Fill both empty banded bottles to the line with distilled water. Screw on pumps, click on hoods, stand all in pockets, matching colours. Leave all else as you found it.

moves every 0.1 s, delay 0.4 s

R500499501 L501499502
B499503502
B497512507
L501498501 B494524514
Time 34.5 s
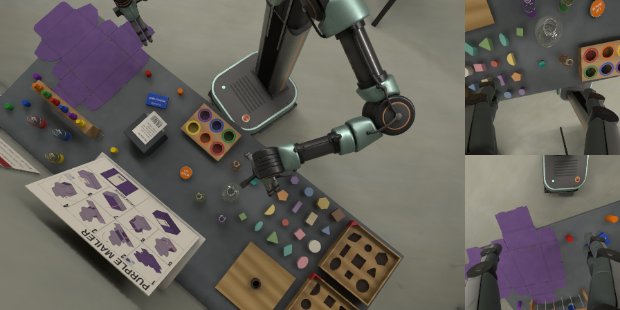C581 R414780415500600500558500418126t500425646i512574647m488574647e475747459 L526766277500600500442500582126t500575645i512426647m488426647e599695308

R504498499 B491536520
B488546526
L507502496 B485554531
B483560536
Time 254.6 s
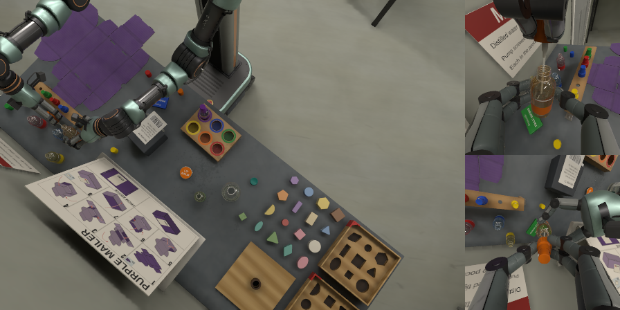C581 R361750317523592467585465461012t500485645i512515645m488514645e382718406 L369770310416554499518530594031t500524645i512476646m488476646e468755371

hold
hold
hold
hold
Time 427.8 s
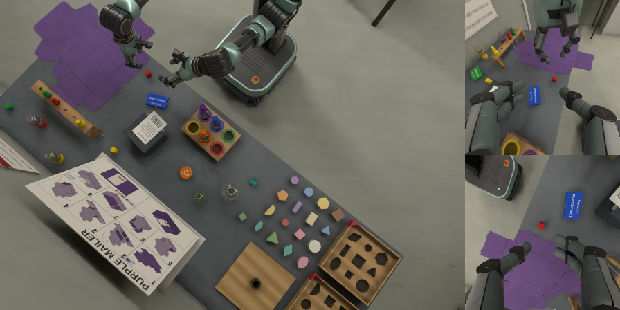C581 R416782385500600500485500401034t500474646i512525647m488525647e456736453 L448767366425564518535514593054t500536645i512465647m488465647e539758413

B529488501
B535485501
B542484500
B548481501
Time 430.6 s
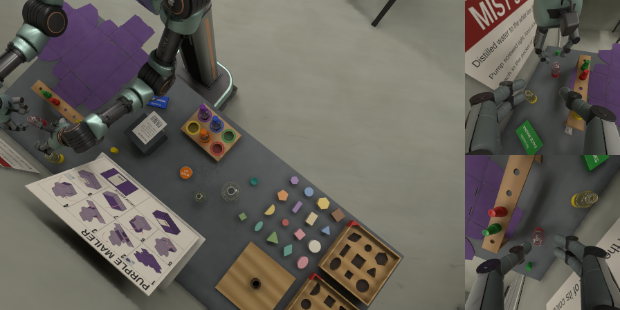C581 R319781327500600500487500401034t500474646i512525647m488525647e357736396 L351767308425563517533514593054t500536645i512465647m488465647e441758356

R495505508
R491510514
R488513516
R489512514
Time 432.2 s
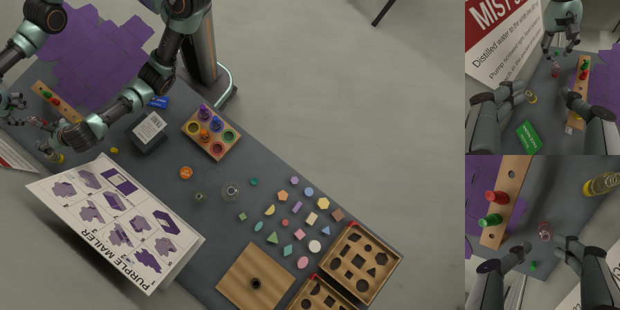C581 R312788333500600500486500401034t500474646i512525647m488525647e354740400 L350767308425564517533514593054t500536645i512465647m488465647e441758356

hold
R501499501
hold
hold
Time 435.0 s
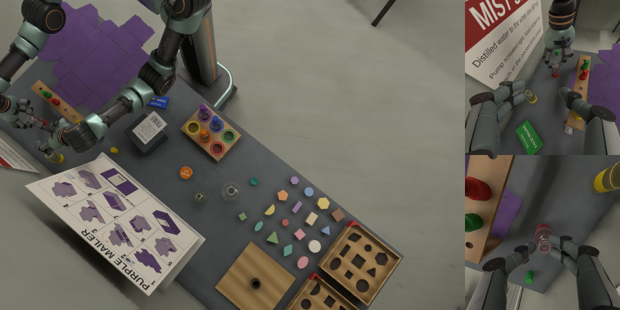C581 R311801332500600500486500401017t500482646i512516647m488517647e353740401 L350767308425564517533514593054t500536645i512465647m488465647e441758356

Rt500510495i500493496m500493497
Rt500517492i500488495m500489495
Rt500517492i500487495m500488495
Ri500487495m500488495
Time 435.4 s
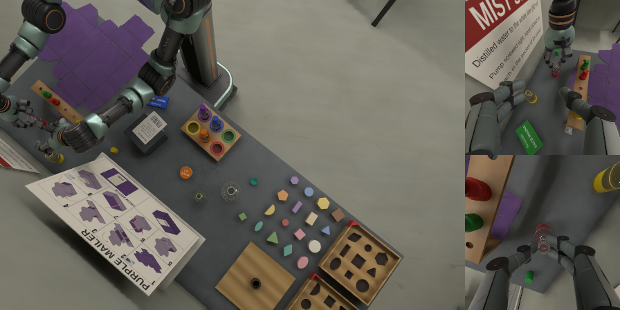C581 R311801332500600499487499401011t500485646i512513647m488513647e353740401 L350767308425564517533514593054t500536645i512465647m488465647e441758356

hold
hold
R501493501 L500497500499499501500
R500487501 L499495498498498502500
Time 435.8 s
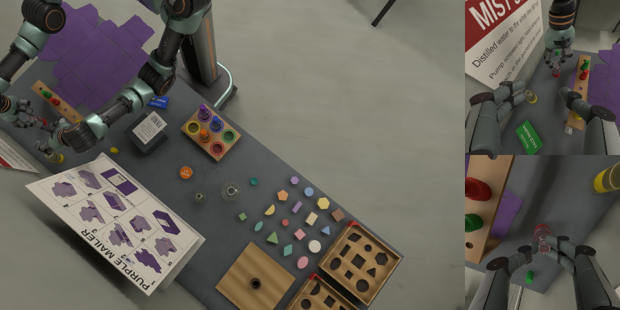C581 R311801332500600500487500401008t500487645i512512646m488513646e353740401 L350767308425564517533514593054t500536645i512465647m488465647e441758356

R501476500 L498492495496496504500
R503468499499500499500 L497489493494494506500
R508462492496498497500 L497488492493493507500
R513461484492496495500 L497488492493493507500
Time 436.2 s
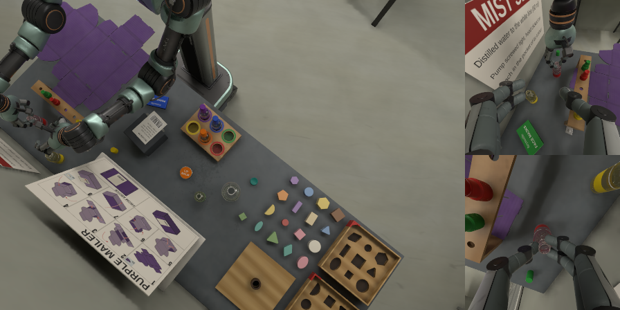C581 R311799332500600500487500401008t500487645i512512646m488513646e353740401 L350766307424563515532516594054t500536645i512465647m488465647e441758356

R518461478489495493500 L498490494495495506500
R521463476488494491500 L499493497497497504500
R522464475487494491500 L500497499
R521464475487494491500
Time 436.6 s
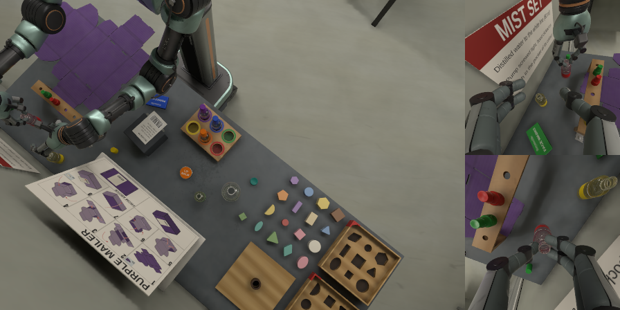C581 R314785328504600494489494401008t500487645i512512646m488513646e353739399 L348762303418557503522526594054t500536645i512465647m488465647e442759359

R520466478487495492500
R517471482489496494500
R513479488492497496500
R508486493495498497500
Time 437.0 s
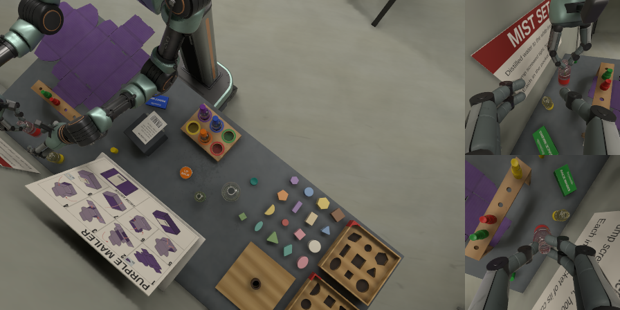C581 R323771317517596477496478403008t500487645i512512646m488513646e353735397 L348760302416554499518529594054t500536645i512465647m488465647e442760360

R504493497497499498500
hold
hold
R501499502
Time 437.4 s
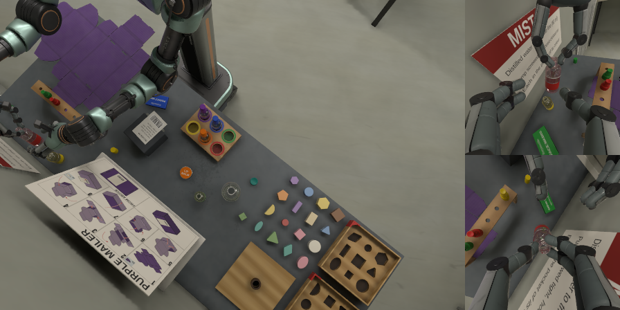C581 R328762311524592468498467405008t500487645i512512646m488513646e353733395 L348760302416554499518529594054t500536645i512465647m488465647e442760360

R501499502
hold
hold
B492501500
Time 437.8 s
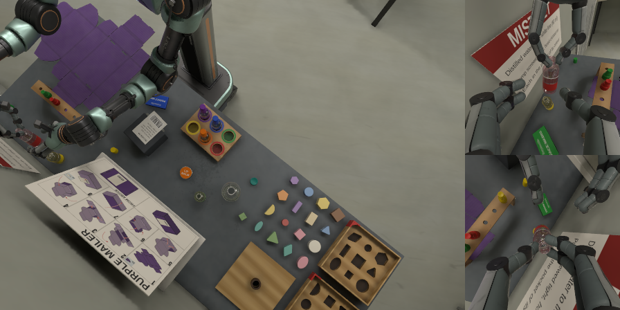C581 R329761311526591466498466406008t500487645i512512646m488513646e353733395 L348760302416554499518529594054t500536645i512465647m488465647e442760360

B477504500
B460507500
Ri500486494m500488495 B449509500
B445510500
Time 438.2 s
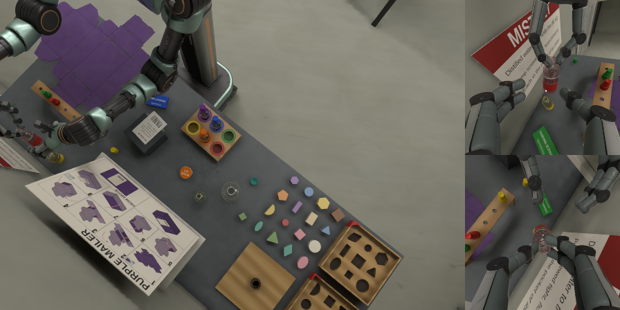C581 R329761311526591466498466406008t500487645i512512646m488513646e353733395 L348760302416554499518529594054t500536645i512465647m488465647e442760360

B447509500
B457507500
B471505500
hold
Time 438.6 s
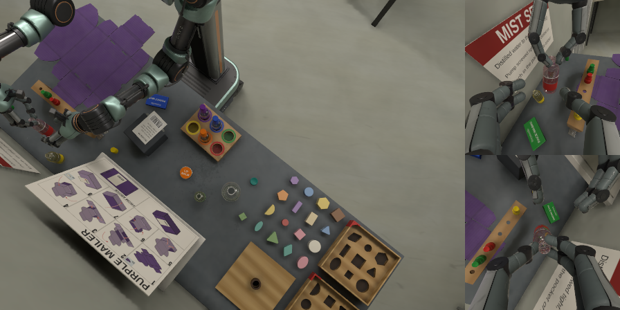C581 R344761325525591466498466406008t500487645i512512646m488513646e368734409 L363760316416554499518530594054t500536645i512465647m488465647e457760374

hold
hold
hold
hold
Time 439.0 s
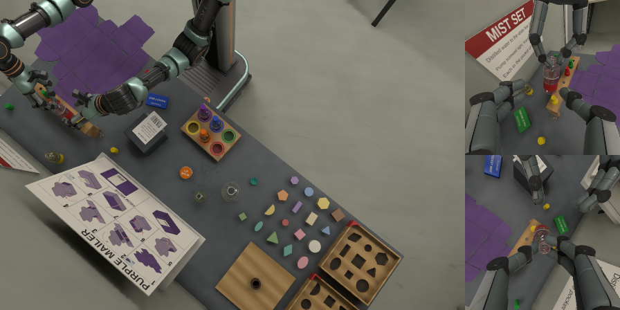C581 R354761334525591466498466406008t500487645i512511646m488513646e377733418 L373760325416554499518530594054t500536645i512465647m488465647e467760382

hold
hold
hold
hold
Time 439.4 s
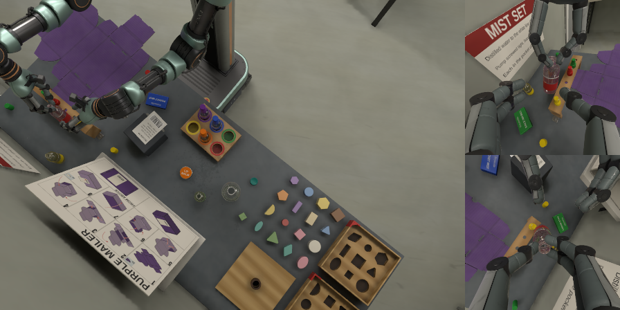C581 R352762332526591467498466406008t500487645i512511646m488513646e377733417 L371761323416554500518529594054t500536645i512465647m488465647e466760382

hold
hold
hold
hold
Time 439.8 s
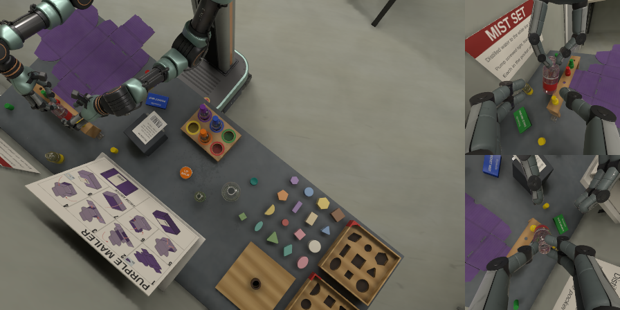C581 R353761333526591466498466406008t500487645i512511646m488513646e377733417 L372760324416554499518529594054t500536645i512465647m488465647e467760382

hold
R501499500 L501499501
R502499497 L504499499
R504499493 L508500496
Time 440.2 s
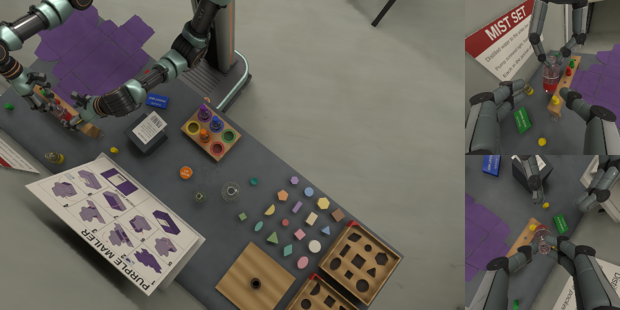C581 R353761333525591466498466406008t500487645i512511646m488513646e377733417 L372760324416554499518529594054t500536645i512465647m488465647e467760382

R507498484500499500500 L515502491499499500500
R510498476 L518504486499498500500
R513498473499499501500 L507507482
R514499475499499501500 L493508481500501500500
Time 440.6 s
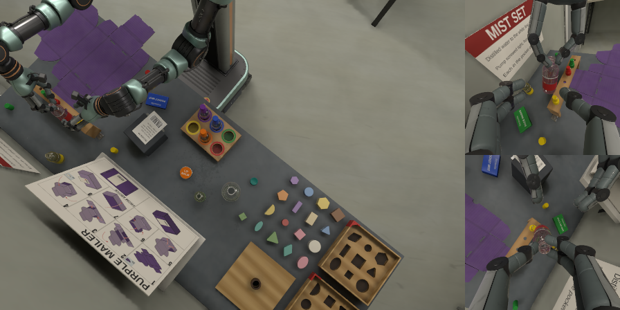C581 R353761331526591467498466406008t500487645i512511646m488513646e377732417 L373761323416554499518529594054t500536645i512465647m488465647e468760381

R511499482 L488505485
R507498491499499500500 L490501491
R504498498 L495499497500500500500
hold
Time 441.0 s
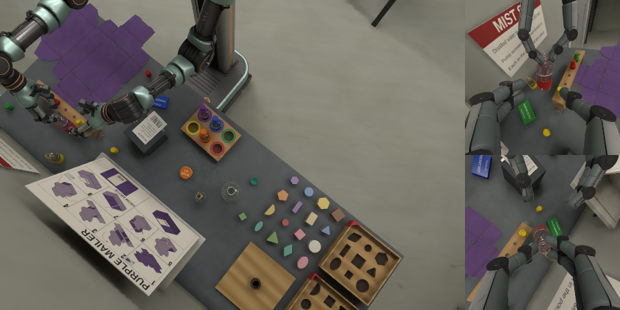C581 R357761322526591467500466406008t500487645i512511646m488513646e377725412 L377763317416554498517530594054t500536645i512465647m488465647e472761378

Rt500514494
hold
hold
hold
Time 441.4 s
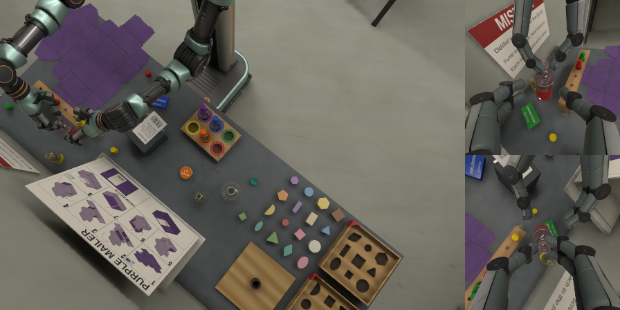C581 R360761317526591467501465406008t500487645i512511646m488513646e378719409 L373764313416554499518530594054t500536645i512465647m488465647e470758374

hold
hold
hold
hold
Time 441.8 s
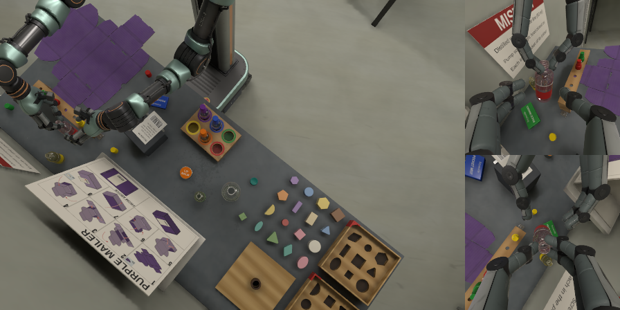C581 R360761317526591466501465406008t500487645i512511646m488512646e378719409 L373764313416554499518530594054t500536645i512465647m488465647e470758374

hold
R501499503
hold
hold
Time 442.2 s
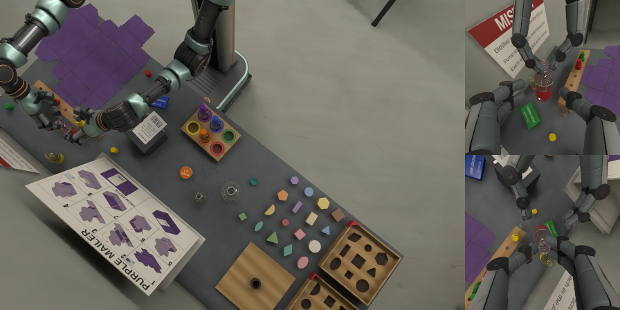C581 R360761318526591466501465406008t500487645i512511646m488512646e378719409 L373764313416554499518530594054t500536645i512465647m488465647e470758374

R501498502
hold
hold
hold
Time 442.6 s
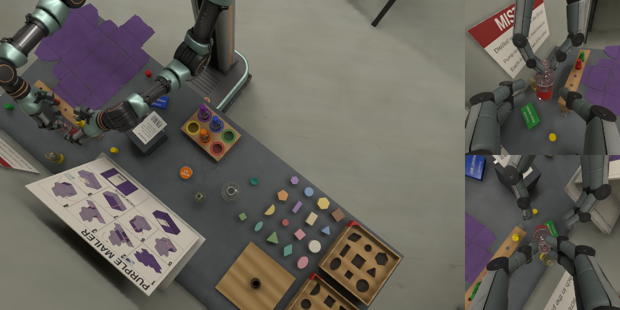C581 R360761318526591466501465406008t500487645i512511646m488512646e378720410 L373764313416554499518530594054t500536645i512465647m488465647e470758374

hold
hold
hold
hold
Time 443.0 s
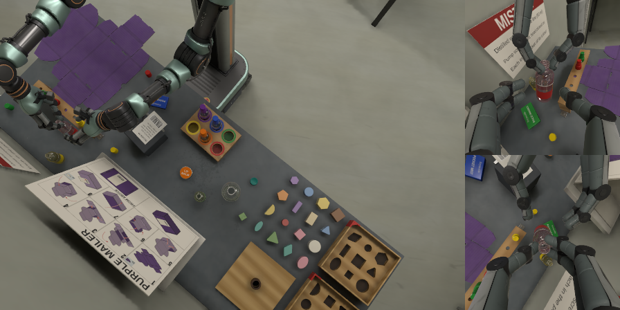C581 R360761318526591466501465406008t500487645i512511646m488512646e378720410 L373764313416554499518530594054t500536645i512465647m488465647e470758374

hold
L500499502
L497501502501500501500
L493505503502500502500t500496500i500504500m500504500
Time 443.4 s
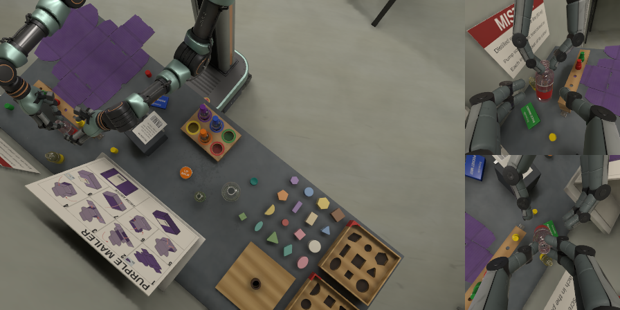C581 R360761318526591466501465406008t500487645i512511646m488512646e378720410 L373764313416554499518530594054t500536645i512465647m488465647e470758374

L488508504503500502500t500492499i500506499m500506499
L485510504503500502500t500497500i500503500m500503500
L485509503503500501500t500491498i500507499m500507499
L487507503t500497500i500503500m500503500
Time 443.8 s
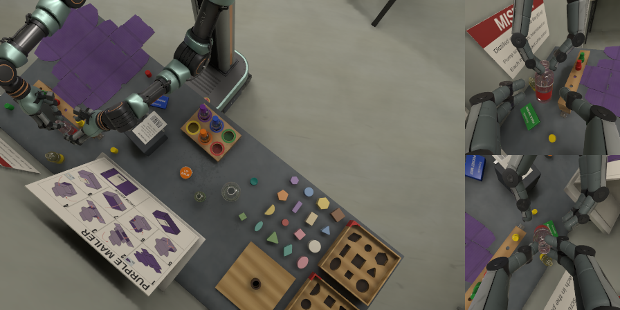C581 R360761318526591466501465406008t500487645i512511646m488512646e378720410 L372765314415553500518529594053t500535645i512466647m488466647e469757374

L490505502t500496500i500504500m500504500
L493504502t500497501i500504501m500504501
L496501502500499501500i500499501
Ri500485493 Lt500501500m500501500
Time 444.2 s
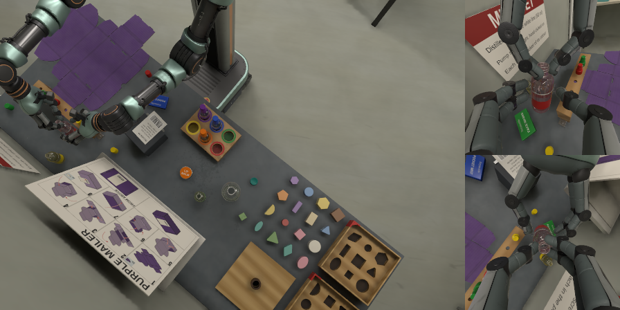C581 R360761318526591466501465406008t500487645i512511646m488512646e378720410 L366769314414552502517525595038t500527644i512472646m488472646e465756374

L500499501500500500500t500490497i500509498m500508498
Lt500478491i500519494m500517494
Lt500469486i500525491m500524491
Li500523492
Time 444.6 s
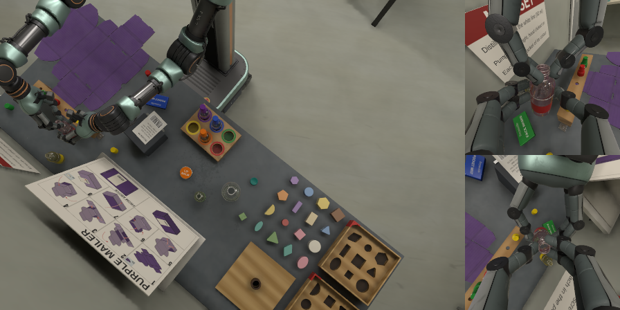C581 R360761318526591466501465406008t500487645i512511646m488512646e378720410 L364771315414551501516525595036t500526645i512472647m488474647e464755375

Li500523492m500524492
hold
hold
hold
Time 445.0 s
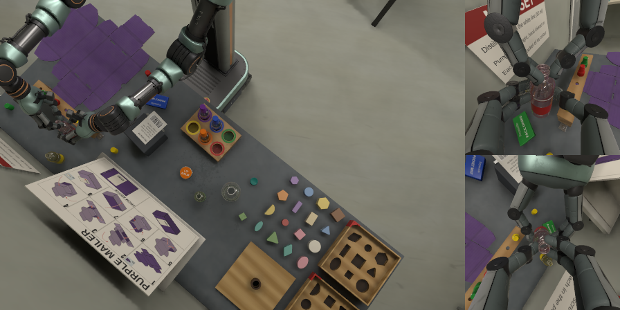C581 R360761318526591466501465406007t500487645i512511646m488512646e378720410 L364771314414551501517525595030t500523644i512475646m488476646e464755374

hold
hold
hold
hold
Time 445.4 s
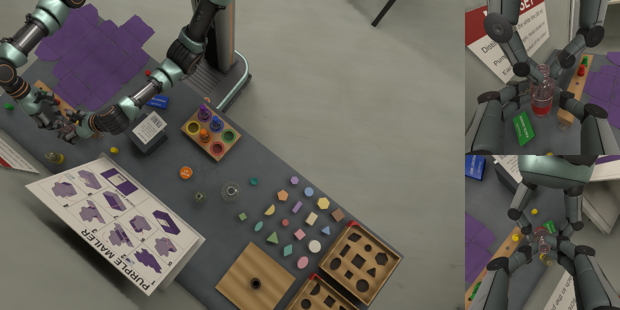C581 R360761318526591466501465406007t500487645i512511646m488512646e378720410 L364771314414551501517525595030t500523644i512475646m488476646e464755374

hold
hold
Rt500507498i500493497m500494498
Rt500499500i500499500m500499500
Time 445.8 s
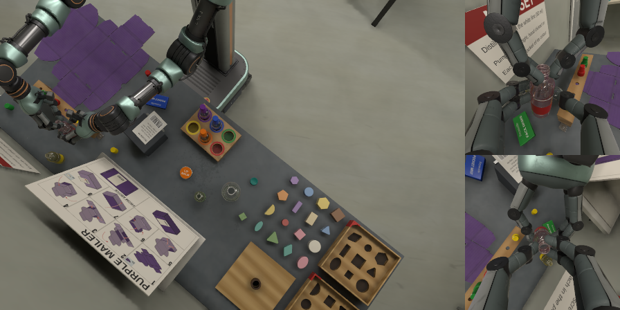C581 R360761318526591466501465406007t500487645i512511646m488512646e378720410 L364771314414551501517525595030t500523644i512475646m488476646e464755374

Rt500499500i500501500m500502500
Rt500498500i500502500m500503500
Rt500497499i500503499m500504499
Rt500492500i500509500m500508500
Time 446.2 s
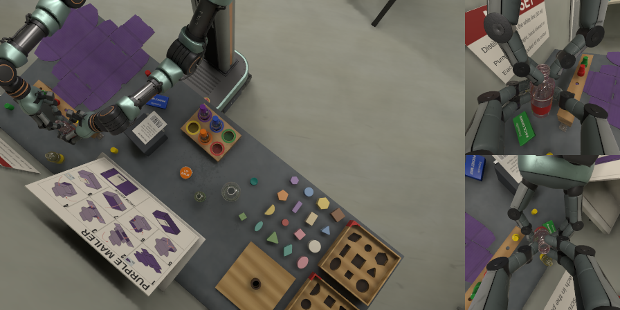C581 R360761318526591466501465406009t500486645i512512647m488513646e378720410 L364771314414551501517525595030t500523644i512475646m488476646e464755374

Rt500490500i500513499m500511500
Ri500510500m500508500
Ri500505500m500504500
hold
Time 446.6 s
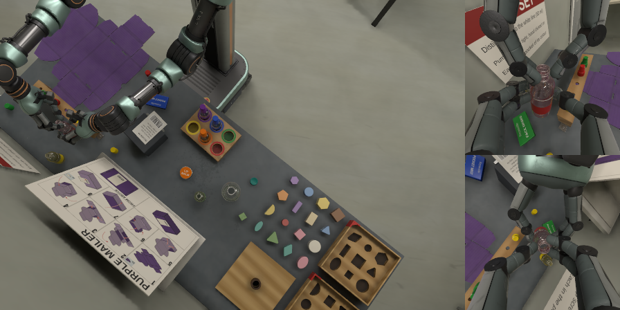C581 R360761318526591466501465406018t500482645i512516646m488517646e378720410 L364771314414551501517525595030t500523644i512475646m488476646e464755374

hold
hold
R500496503
R499490505
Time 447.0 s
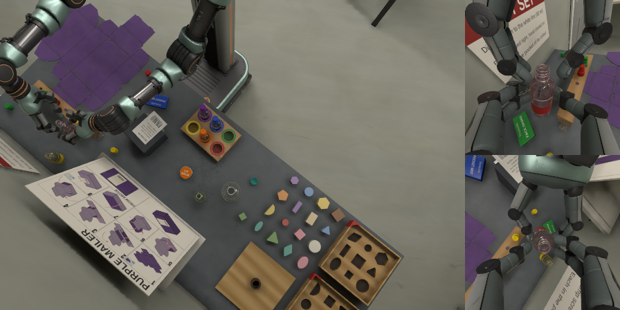C581 R360761318526591466501465406034t500474645i512525646m488525646e378720410 L364771314414551501517525595030t500523644i512475646m488476646e464755374

R496481509
R493471513 L501498502
R489474518500492503500
R485489523500479507500
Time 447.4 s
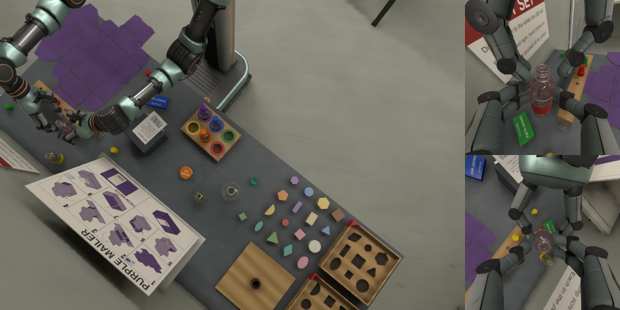C581 R360760318526591466501465406034t500474645i512525646m488525646e378720410 L364771314414551501517525595030t500523644i512475646m488476646e464755374

R482507525499466512500
R483521525499459514500
R484529523499456514500
R484532523499454514500
